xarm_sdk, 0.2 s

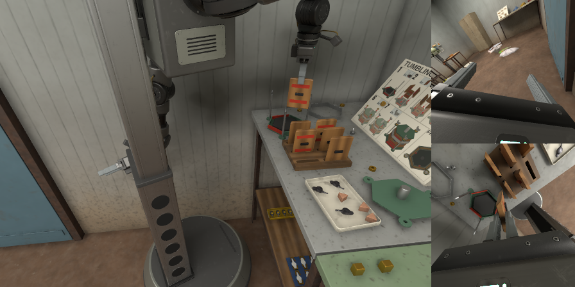R 440 -90 1109, -1 -1 -100, -72 -70 1, 11. L -285 219 747, -99 -1 -14, 8 77 -63, 110. Base. Camera -166 -706 1422, 33 75 -57, 90 -43 -5
right.set_servo_cartesian([439.6, -89.9, 1109.3, 179.5, 0.0, -45.8])
right.set_gripper_position(86)
left.set_servo_cartesian([-284.9, 219.1, 746.7, -102.5, -49.5, 100.1])
left.set_gripper_position(850)
base.move(0.0, 0.0, 0.0)

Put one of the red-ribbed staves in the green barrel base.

right.set_servo_cartesian([436.4, -32.0, 1104.0, 180.0, 0.0, -66.1])
right.set_gripper_position(0)
left.set_servo_cartesian([-285.2, 219.1, 746.7, -102.6, -49.5, 100.2])
